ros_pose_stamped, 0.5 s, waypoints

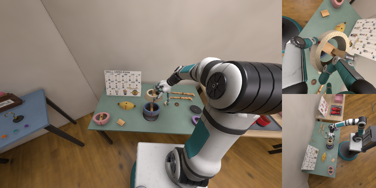R 520 90 327, 5 50 -86, 96 -28 -11, 140, tips 0 -59 146, -20 7 92, 31 49 154, -69 95 129, -112 -36 129. Base. Camera 20 190 897, 65 3 -76, 5 -100 0
pose: {position: {x: 0.5200, y: 0.0897, z: 0.3269}, orientation: {x: -0.780, y: -0.570, z: -0.172, w: 0.195}}
gripper: {position: 0.1398}
thumb: {thumb_x: 0.0000, thumb_y: -0.0589, thumb_z: 0.1464}
index: {index_x: -0.0205, index_y: 0.0066, index_z: 0.0923}
middle: {middle_x: 0.0309, middle_y: 0.0485, middle_z: 0.1545}
ring: {ring_x: -0.0689, ring_y: 0.0949, ring_z: 0.1292}
little: {little_x: -0.1119, little_y: -0.0363, little_z: 0.1290}
base: {forward: 0.0000, left: 0.0000, turn_left: 0.000}

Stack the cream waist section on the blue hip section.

pose: {position: {x: 0.5181, y: 0.0901, z: 0.2184}, orientation: {x: -0.779, y: -0.571, z: -0.171, w: 0.195}}
gripper: {position: 0.1232}
thumb: {thumb_x: 0.0000, thumb_y: -0.0477, thumb_z: 0.1451}
index: {index_x: -0.0185, index_y: 0.0057, index_z: 0.0954}
middle: {middle_x: 0.0265, middle_y: 0.0369, middle_z: 0.1542}
ring: {ring_x: -0.0686, ring_y: 0.0950, ring_z: 0.1297}
little: {little_x: -0.1119, little_y: -0.0365, little_z: 0.1296}
base: {forward: -0.0003, left: 0.0003, turn_left: 0.000}
